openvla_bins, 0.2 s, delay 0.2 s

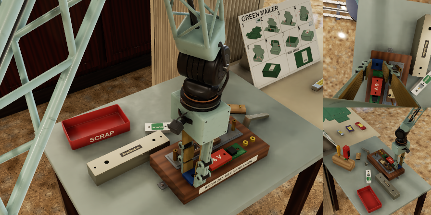R 84 170 909, -1 78 62, -56 -52 65, 41. Base. Camera 778, 0 -78 -63

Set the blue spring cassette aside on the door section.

128 128 128 128 128 128 54 128 128 128
